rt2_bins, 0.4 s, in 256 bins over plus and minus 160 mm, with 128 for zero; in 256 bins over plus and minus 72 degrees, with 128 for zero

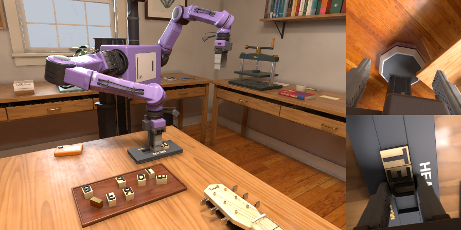R 394 -358 34, 0 0 -100, 84 -54 0, 40. L 519 70 320, 0 0 -100, 0 -100 0, 94. Base. Camera 829 -1079 444, -42 85 -31, 89 45 2

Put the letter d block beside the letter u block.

0 129 126 140 128 128 128 147 128 128 128 128 128 128 0 128 128 128
